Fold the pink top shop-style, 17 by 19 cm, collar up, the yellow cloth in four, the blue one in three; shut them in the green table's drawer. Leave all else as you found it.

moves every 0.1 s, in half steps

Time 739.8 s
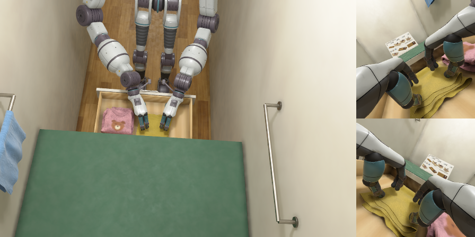C562 R496915456518592465519461410034t521531653i529585654m506586655e415859591 L525914457482592465521539590034t521470653i530415654m506415654e584868605

hold
R500502492498500500500 L500506494498500500500t500502500
R500502488496500498500 L500506488496500500500
R499502486496500498500 L501506486494500502500
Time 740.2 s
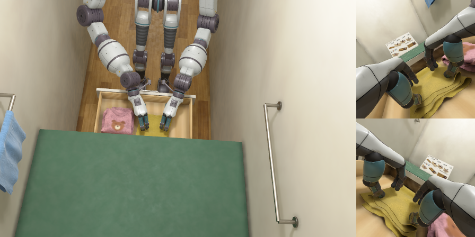C562 R497915455519591463519460410034t521531653i529585654m506586655e415859591 L525914457482592464521539589034t521469653i530415654m506415654e583868605

R499502486496500500500 L501506486494500502500
R501500486496502500500 L501506486
R501500486496502500500 L501506484496500500500
R499502486494500500500 L501506484494500500500t500502501
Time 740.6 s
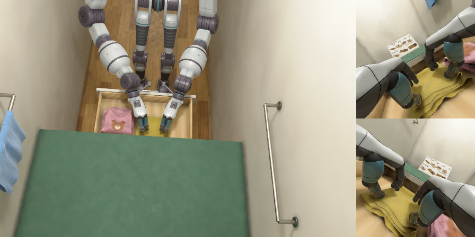C562 R496914452519590460518457412035t521531653i529585654m506586655e418860590 L525914453481590461521543588034t521469653i530415654m506415654e583868603

R499502484494500498500 L501506484494500502500
R499502486496500498500 L501506486494500502500
R499500486496500500500 L503506486
R501500486496500500500 L501506486496500500500
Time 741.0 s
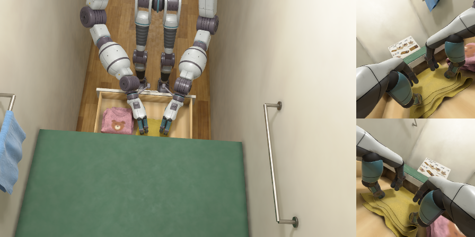C562 R496914449520588457518454413035t521531653i529585654m506586655e420860590 L525914450481588457520546586033t522469654i530415654m506415654e583868601

R501500486496500500500 L501506486494500502500t500503500
R500500490496500500500 L500506490
hold
hold
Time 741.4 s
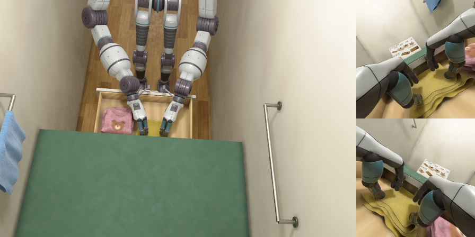C562 R496914447520587455518452414035t521531653i529585654m506586655e422861590 L525914448480587455520548585033t522469653i530415654m506415654e582867600

hold
R500492502502500500500 L500494504500500498500
R500480506 L502482506502500498500t499503500
R500470506504500500500 L502472504504500500500
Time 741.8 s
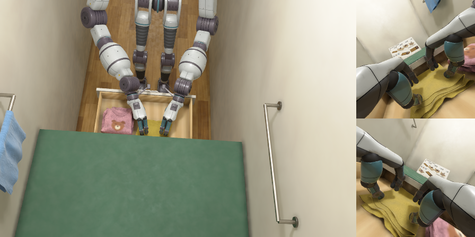C562 R496912447520587456518452414035t521531653i529585654m506586655e420860590 L525912448481588456520547586035t522471653i530415654m506415654e582868600

R502470506506500500500e473484487 L502468504506500500500t500499500
R502466506508502500500e471482481 L502464504508500498500
R500464506510502502500e473482481 L504462502508500496500t500498500
R502458506512502502500e475482477 L508458502510500496500
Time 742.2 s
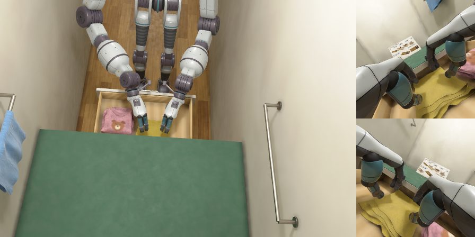C562 R496906448519589459517456412035t521531653i529585654m506586655e414857586 L526906449481590460521544588035t521470653i530415654m506415654e584867599

R502454504512502502500 L510454502512500496500
R502456506512502502500 L512454502512500498500
R502456506512502502500 L512456502512500498500
R500458504514502503500 L514458503512500496500
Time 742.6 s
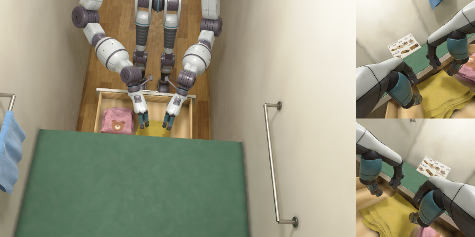C562 R496895450516593468516465408035t521531653i529585654m506586655e410853581 L528895450483593468521535591034t521470653i530415654m506415654e588865595

R500460502512502500500 L514460503512500496500
R502464500510502500500 L514464503510500498500
R502468500510502502500 L514468501510500498500
R502468500508500502500 L514470501508500498500
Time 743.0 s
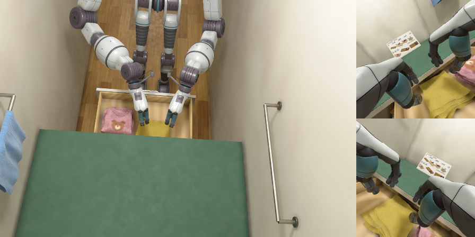C562 R496888451515595474515472405035t521531653i529585654m506586655e409850576 L531888451485596475522528593034t521470653i530415654m506415654e591864591

R502474502506500500500e491484480 L512474500506500498500
R500486500504500500500e495490486 L506488502
hold
L500502500502500500500
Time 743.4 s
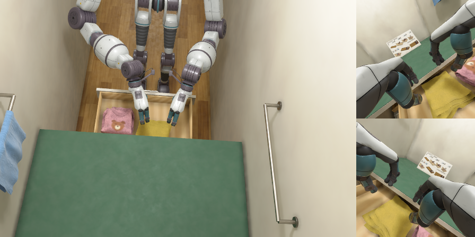C562 R497883451514596478515476404035t521531653i529585654m506586655e408848574 L533883451486597478522525594034t521470653i530415654m506415654e592863589

L500500500
hold
R500498500500502500500t500498500i500502500m500502500 L500498500500502500500t500502500i500498500m500498500
R498480500498504502500t500495500i500505500m500505500 L498480492498504500500t500505500i500495500m500495500
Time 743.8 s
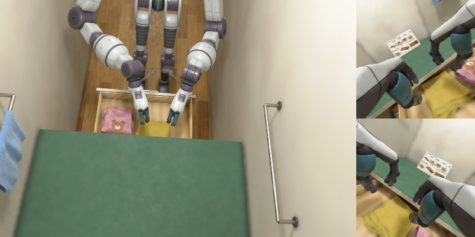C562 R497883451514596478515476404035t521530653i529586654m506586655e408848574 L533883451486597479522524594035t521470653i530415654m506414654e593862589

R498460500496508502500m500504500 L497458482496506502500
R500448500494510502500 L495448476496508504500
R500450500494510502500 L497450476496508502500
R498448500494510502500 L495444476496508502500
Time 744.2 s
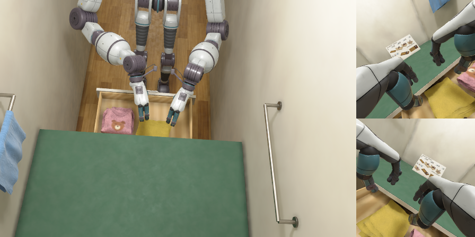C562 R496874451512596474510472404044t521526653i530590655m506590655e410849574 L532874447484596477526527593044t521474653i530410654m506410654e595859582

R498442498494510502500e506496488 L495440476496510504500
R498438498494512504500e507494484 L495436474496510504500
R498436498494512504500 L495434470496510504500
R500432500494512504500 L493432468496512504500
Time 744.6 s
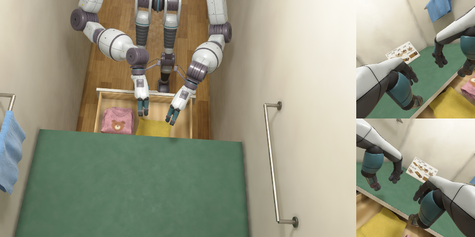C562 R496861450508594468502468405044t521526653i530590655m506590655e412848571 L531861442480595475532530590044t521475653i530410654m506410654e598855573

R498426498492514504500 L493426468494512504500
R498422498492514504500 L493420466494512504500
R498422500492514504500e519492473 L493416464494512506500
R500416498490516504500e521488467 L494412462494514506500
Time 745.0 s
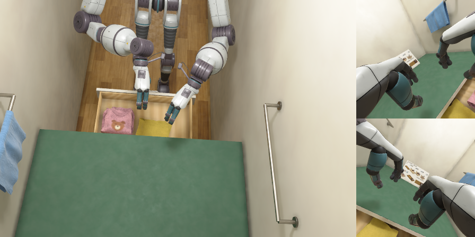C562 R495842449502592461492461408044t521526653i530590655m506590655e416848566 L529842433474593473540536584044t521475653i530410654m506410654e600847562

R500414498490516504500e525486465 L494414462494514504500
R498412498490516504500e530484461 L494410460492514504500
R498412498490516504500e532482459 L492408460492514506500
R498412498490516504500e532480455 L492408460494514506500
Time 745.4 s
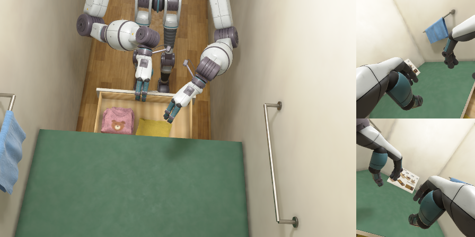C562 R494823449495589454482454413044t521526653i530590655m506590655e422844558 L527822424469590471548541577044t521475653i530410654m506410654e600838549

R498408498490518504500e534474451 L492406460492514506500
R498412498492518504500e534470451 L494410460492514506500
R500414498492516504500e532468453 L494410460494514504500
R500416498490516506500e530466453 L494412462494512504500
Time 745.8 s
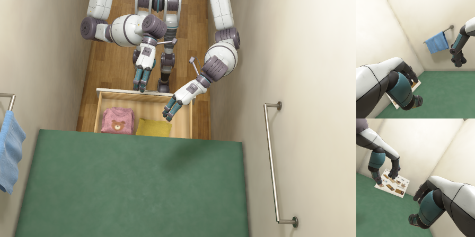C562 R494803448487585449473448419044t521526653i530590655m506590655e429838548 L525802415462588470554547570044t521475653i530410654m506410654e598826537

R498420498490516506500e530466455 L491416464492512504500
R498424498492514504500e528464457 L493422466494512504500
R500424496492514504500e526462457 L493422466494512506500
R500428496492514504500e524462459 L493426468494512504500
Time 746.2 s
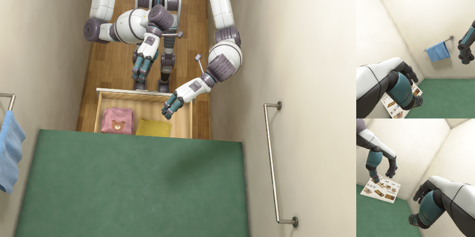C562 R493788448480581446466442426044t521526653i530590655m506590655e435831539 L524786408458586470559551563044t521475653i530410654m506410654e595813526

R498436498494512502500e521464465 L495436470494510504500
R498436498494512502500e519464467 L495434472494508504500
R498440498492510504500e519464469 L493438474494508502500
R500446498494510504500e515466473 L495444476496508502500
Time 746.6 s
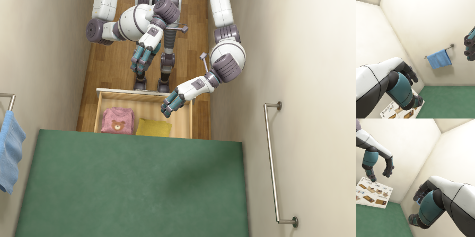C562 R492772447472577443461437433044t521526653i530590655m506590655e440823532 L522770401453583470562556555044t521475653i530410654m506410654e591802519

R500448498494510502500e517466473 L495448476496508504500
R500446498494510502500e515464475 L495442476494508504500
R500456500496508502500e513470479 L497456478496508502500
R498472500496506502500 L498470488
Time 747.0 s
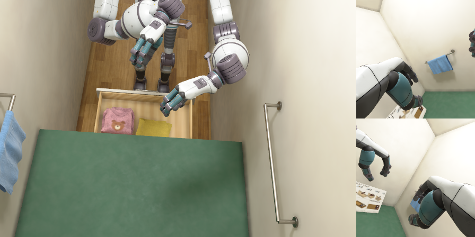C562 R492762446468575442457434438044t521526653i530590655m506590655e443816526 L521760397449581470564558550044t521475653i530410654m506410654e587792513

hold
R500502500500500500500
hold
hold
